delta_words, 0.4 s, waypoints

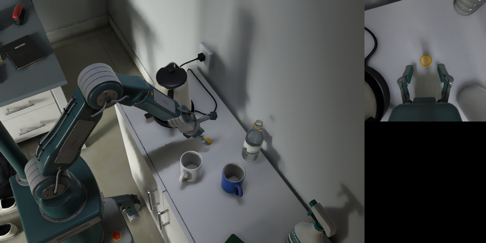R 80 1129 763, 49 86 14, 28 0 -96, 49. Base. Camera 1171, 0 80 60, 100 0 0

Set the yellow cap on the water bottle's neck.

R right 14 down 27 away 2 cw 1 close 9 B500500500
